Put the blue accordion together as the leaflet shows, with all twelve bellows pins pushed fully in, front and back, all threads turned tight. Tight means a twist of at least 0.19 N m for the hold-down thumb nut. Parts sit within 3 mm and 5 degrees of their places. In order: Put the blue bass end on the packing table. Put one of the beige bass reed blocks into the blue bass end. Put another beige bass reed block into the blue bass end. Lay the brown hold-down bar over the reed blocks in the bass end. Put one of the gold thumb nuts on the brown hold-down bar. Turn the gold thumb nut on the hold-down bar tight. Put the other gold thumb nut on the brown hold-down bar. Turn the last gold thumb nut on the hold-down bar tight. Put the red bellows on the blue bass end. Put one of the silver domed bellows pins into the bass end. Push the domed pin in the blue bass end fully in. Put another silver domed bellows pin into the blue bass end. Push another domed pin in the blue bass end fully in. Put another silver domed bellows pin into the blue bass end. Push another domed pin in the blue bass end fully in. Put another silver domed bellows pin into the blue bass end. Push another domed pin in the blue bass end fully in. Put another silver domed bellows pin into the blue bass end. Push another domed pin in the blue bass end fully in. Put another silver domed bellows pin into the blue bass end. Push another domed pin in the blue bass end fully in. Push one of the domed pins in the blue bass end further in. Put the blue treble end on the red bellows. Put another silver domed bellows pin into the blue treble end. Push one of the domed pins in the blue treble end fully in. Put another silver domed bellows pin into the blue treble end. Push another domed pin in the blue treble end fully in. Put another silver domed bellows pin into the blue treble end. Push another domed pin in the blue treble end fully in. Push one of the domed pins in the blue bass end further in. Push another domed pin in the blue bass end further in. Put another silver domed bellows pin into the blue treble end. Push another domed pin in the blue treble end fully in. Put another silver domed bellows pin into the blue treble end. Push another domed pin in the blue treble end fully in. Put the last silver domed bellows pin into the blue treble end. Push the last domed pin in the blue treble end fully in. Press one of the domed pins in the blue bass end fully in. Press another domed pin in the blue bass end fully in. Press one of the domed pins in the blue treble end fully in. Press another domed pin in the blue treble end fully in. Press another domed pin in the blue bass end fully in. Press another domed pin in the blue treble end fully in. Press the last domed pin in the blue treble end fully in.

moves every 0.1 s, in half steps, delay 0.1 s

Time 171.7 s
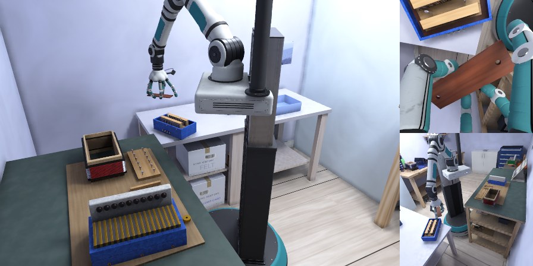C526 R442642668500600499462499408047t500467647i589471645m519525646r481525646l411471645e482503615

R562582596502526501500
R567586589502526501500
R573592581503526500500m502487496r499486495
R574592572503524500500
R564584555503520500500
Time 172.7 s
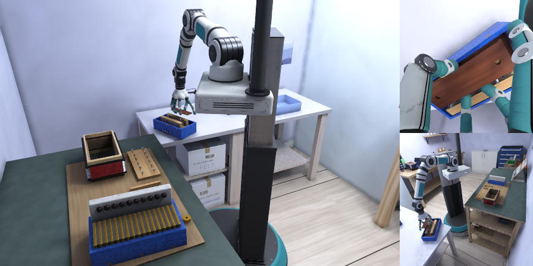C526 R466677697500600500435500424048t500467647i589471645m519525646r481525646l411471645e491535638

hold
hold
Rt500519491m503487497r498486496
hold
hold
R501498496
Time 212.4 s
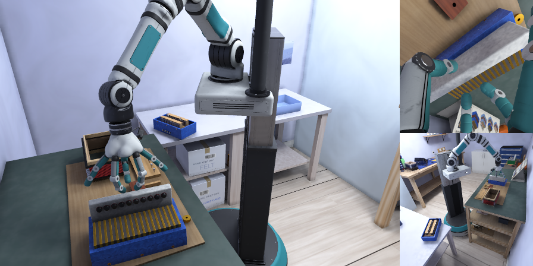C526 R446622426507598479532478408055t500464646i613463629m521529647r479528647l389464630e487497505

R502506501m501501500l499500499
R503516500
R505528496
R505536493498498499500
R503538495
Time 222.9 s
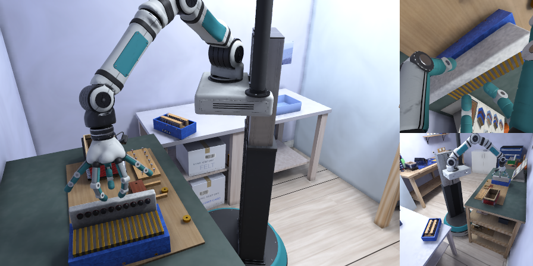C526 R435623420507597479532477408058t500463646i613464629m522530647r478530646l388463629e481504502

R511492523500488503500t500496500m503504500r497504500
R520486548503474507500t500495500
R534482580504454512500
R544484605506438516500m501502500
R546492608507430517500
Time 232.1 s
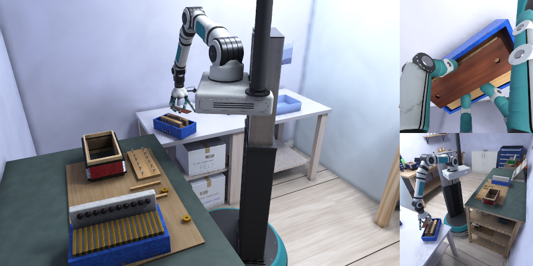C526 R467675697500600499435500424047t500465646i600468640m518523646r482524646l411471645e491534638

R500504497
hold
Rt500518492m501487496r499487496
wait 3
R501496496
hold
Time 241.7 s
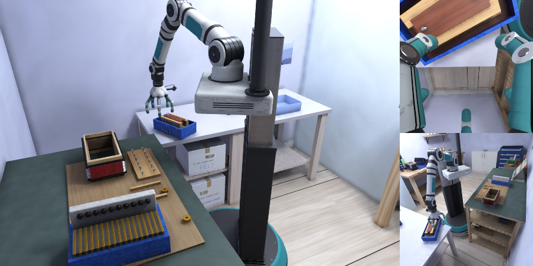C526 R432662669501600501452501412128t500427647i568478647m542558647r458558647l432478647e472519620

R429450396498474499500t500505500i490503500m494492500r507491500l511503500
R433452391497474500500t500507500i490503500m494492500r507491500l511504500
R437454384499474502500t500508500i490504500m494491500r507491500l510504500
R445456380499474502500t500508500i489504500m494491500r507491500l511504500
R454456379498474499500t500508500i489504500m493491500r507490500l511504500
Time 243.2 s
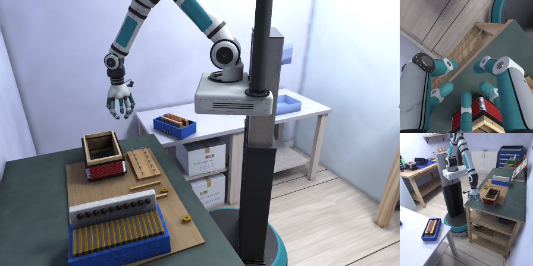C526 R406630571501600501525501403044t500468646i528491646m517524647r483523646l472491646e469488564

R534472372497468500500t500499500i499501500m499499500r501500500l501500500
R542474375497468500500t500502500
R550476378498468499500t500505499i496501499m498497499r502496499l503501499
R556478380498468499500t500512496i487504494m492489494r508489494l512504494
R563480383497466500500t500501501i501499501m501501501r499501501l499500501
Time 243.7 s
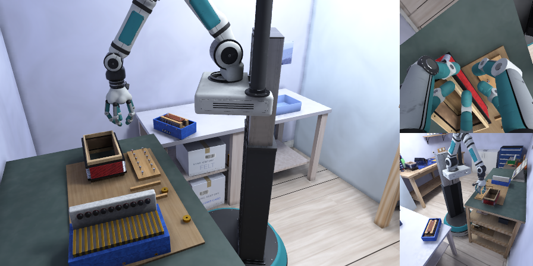C526 R417624537500600502553501415031t500474645i522493645m513518645r487518645l478493645e479481549

R568480387497466500500t500498502
R574482388498466499500
R578486391498464499500i504499501
R583490394498464499500
R586492397498464499500
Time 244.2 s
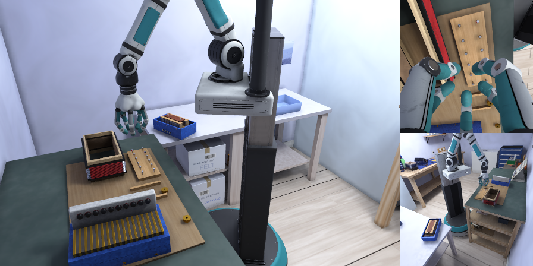C526 R434620510499600502575502434038t500472647i526491647m516522647r484522647l474492647e488478541

R587496398498462499500
R589500399497462498500
R589504399497464498500
R587510398498464499500
R583518397498466499500
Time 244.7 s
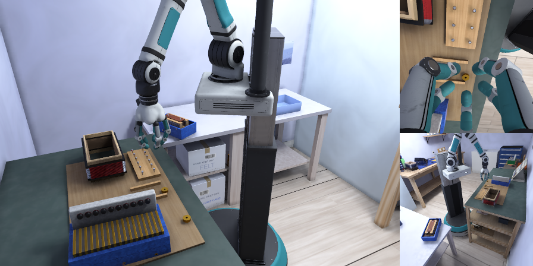C526 R459621479499600501594501466039t500472647i526491646m516522647r484522647l474491647e499478528

R578524394498468499500
R573534395497470498500
R566544393497474498500
R558556394498478499500
R550566395498480499500
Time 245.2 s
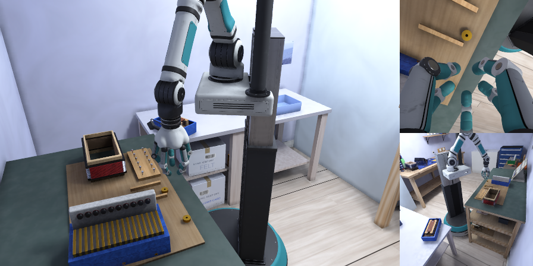C526 R477631450499600501600501491039t500472647i526491647m516522647r484522647l474491647e502488508

R541576401498484499500
R534580411498488499500
R523568433497492500500
R513548458496494499500
R506522482
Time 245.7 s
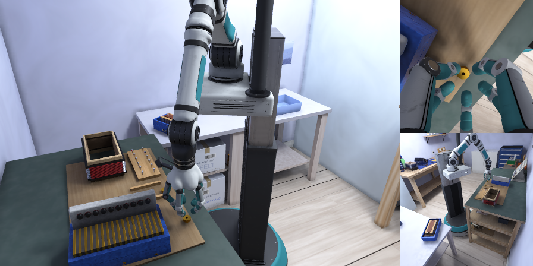C526 R485649430500600501600500502039t500472647i526491647m516522647r484522647l474491647e503505490

R500506497
hold
hold
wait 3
R499500504
hold
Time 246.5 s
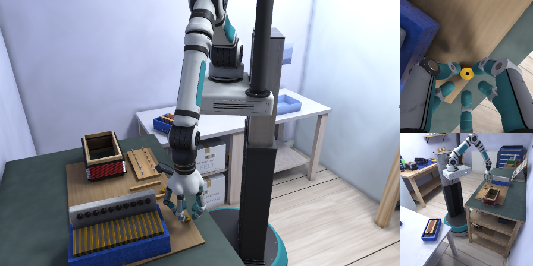C526 R485650429500600500600500503039t500472647i526491647m516522647r484522647l474491647e503506489

hold
hold
R500512503
R502524501
R502530501
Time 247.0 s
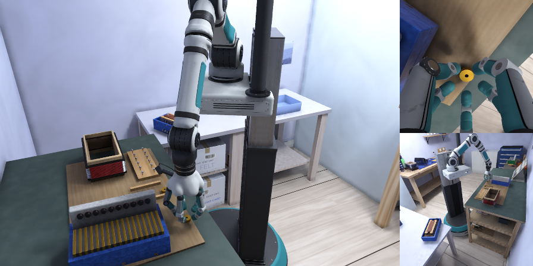C526 R485653429500600500600500503039t500472647i526491647m516522647r484522647l474491647e502508488

R500526503
R502514504
R500502503
R500500503
hold
Rt500503500i499500500m498498500r501498500l502501500
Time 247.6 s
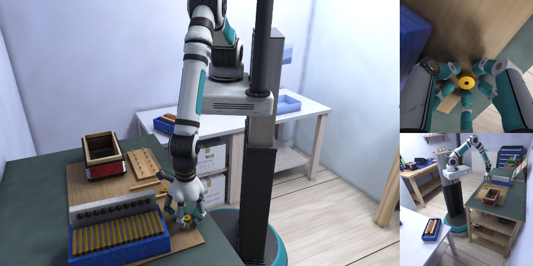C526 R485656429500600500600500503039t500472647i526491647m516522647r484522647l474492647e502510487

Rt500506500i495502500m496495500r503495500l505502500
Rt500509500i492503500m494492500r505492500l509503500
Rt500510499i490503500m496495499r507491499l510503499
Rt500507499i495502500m496495499r504495499l506502499
Rt500506499i495502499m499498499r503496499l505501499
Rt500503498i495502497m497495497r503496497l505502497
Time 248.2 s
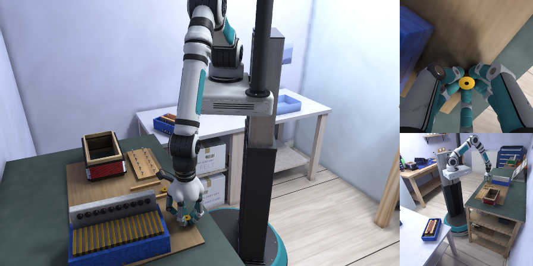C526 R485656430500600500600500503022t500481647i519494647m512516647r489515647l482494647e502510487

Rt500508495i488504493m492489493r507490493l512504493
Rt500513492i482505489m488484489r511484489l518506489
Rt500514493i481506489m488484489r511484489l519506489
Rt500513493i482505489r511485489
Rm488485489l518507489
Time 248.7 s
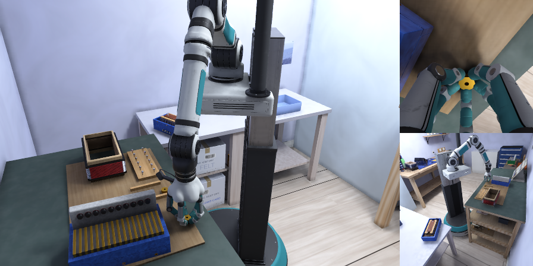C526 R485656430500600500600500503018t500483646i517495646m511514646r490513646l484494646e502510487

hold
Rt500512493
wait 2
R502488501
R499476504
R494456515500498500500
R488438531502494501500
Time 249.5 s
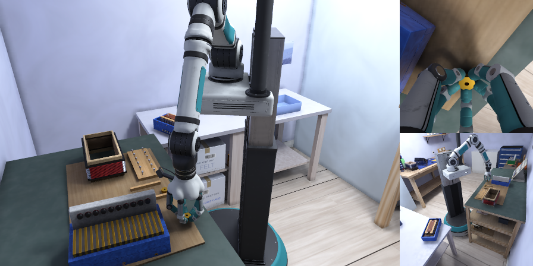C526 R485652431500600500600500503018t500483646i517495646m511514646r490513646l484494646e502507489

R479422557503488500500i482503490m487486489l518508489
R469414581503484500500
R458418598504484498500
R449428603504486498500
R437440605502490497500
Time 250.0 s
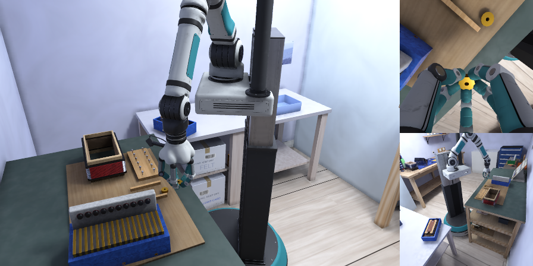C526 R476631452501600502599499515018t500483646i517495646m511514646r490513646l484495646e501488508

R429448604
R418460601503500500500
R412468599503504500500
R406476598503510500500
R404484596503514500500
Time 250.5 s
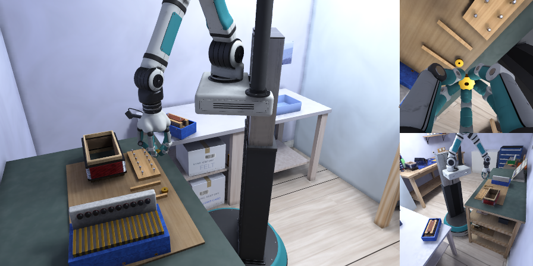C526 R455621478503600502599497514018t500483646i517495646m511514646r490513646l484495646e495480526

R402490597503516500500
R402494597500518500500
R403498598500520500500
R404502601502520501500
R409506604502522501500m486486489r512486489l518507488
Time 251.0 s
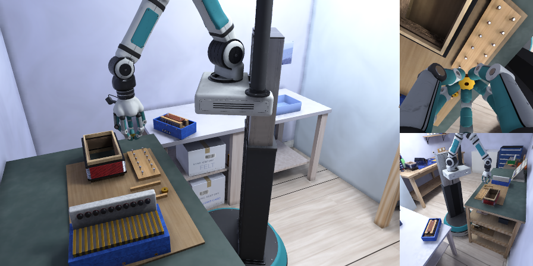C526 R429620504504600502600496498018t500483646i517495646m511514646r490513646l484495646e485481537

R412508607500522503500
R417510610500522503500
R422512614502524501500
R428514618502524501500
R435516623500524503500
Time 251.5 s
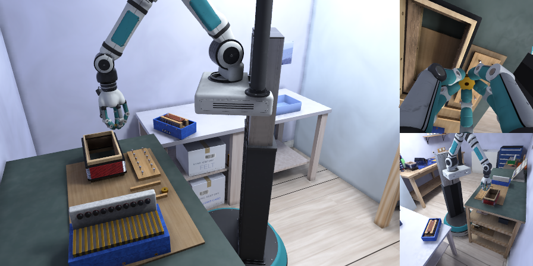C526 R410623530504600500598496479018t500483646i517495646m511514646r491513646l484495646e475484545

R442518626500524503500
R448520628502524501500
R456522631502522501500
R462522633502522501500
R471524634502524501500
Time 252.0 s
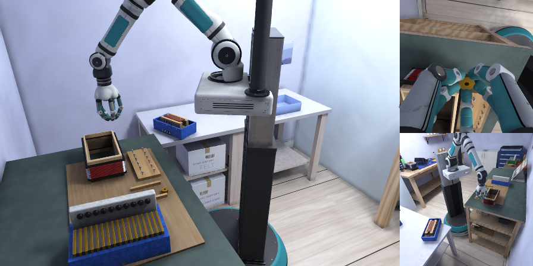C526 R395629567504600499590496457018t500483646i517495646m511515646r491513646l484495646e463492563

R478526634502524504500
R485528634502524504500
R492528636502524501500
R501530636502524501500
R509532636502522501500
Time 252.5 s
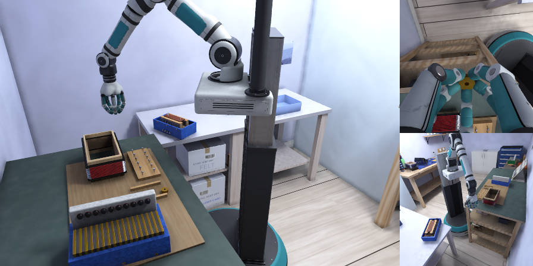C526 R392636603503600499579497438018t500483646i517495646m511515646r491514646l484495646e459501581

R517532635502522501500
R522532631502522501500
R530534627502522501500
R538534625502522501500
R546534626502524501500
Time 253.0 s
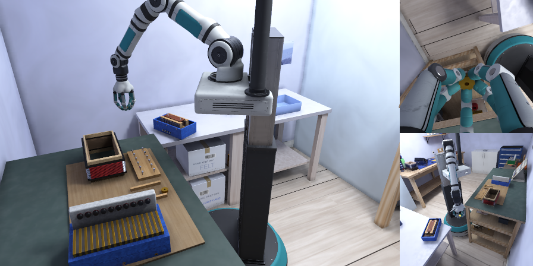C526 R399646638502600498564498424018t500483646i517495646m511515646r491514646l484495646e459512599

R552536623503524502500
R559538618503522502500i482503490m485486488r511485489
R564536614502522501500
R569538610502522501500
R575540605503522500500
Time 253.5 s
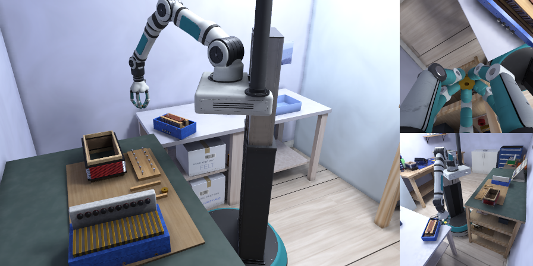C526 R415656669501600499547499412018t500483646i517495646m510515646r490513646l484495646e466523617

R581540600503522500500
R585538597502520501500
R590538591502520501500
R591538582503520500500
R575530560503516500500
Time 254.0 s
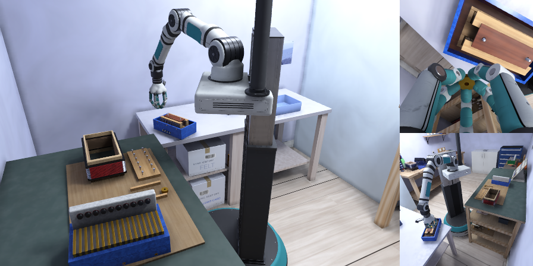C526 R438667695500600499529499404018t500483646i517495646m510515646r490513646l484495646e478536631

R553518540502512501500
R526506519
hold
R501498498503500500500
hold
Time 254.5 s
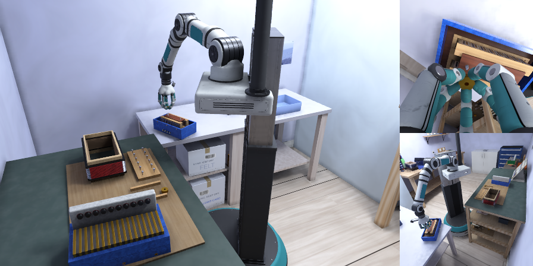C526 R445670700500600500524500403018t500483646i517495646m510515646r490513646l484495646e481539634

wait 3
R502496497
R503496495
hold
Rm487485488l518508488
hold
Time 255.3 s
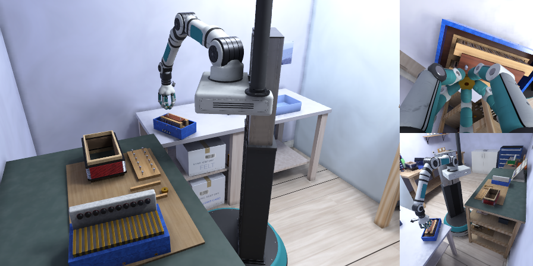C526 R445670700500600500524500403018t500483646i517495646m510515646r490513646l484495646e481538634

hold
R500512497
R500526497
R501534496
R501530498
R501520498
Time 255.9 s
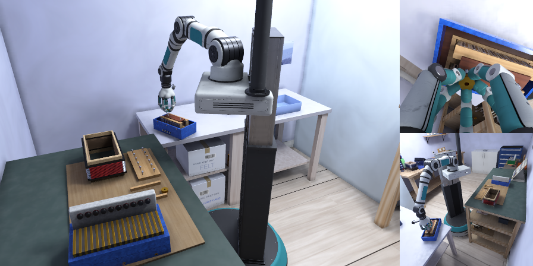C526 R445677700500600500524500403018t500483646i517495646m510515646r490513646l484495646e481544635

R501508498
hold
R501498498
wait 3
R501498498
hold
R501502498
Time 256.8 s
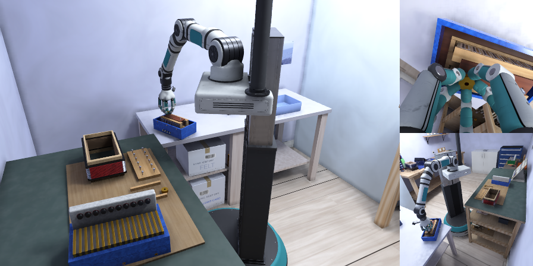C526 R445678700500600500524500403018t500483646i517495646m510515646r490513646l484495646e481545635

R501504498
R501506498
R501504498
R501504498
R501504498
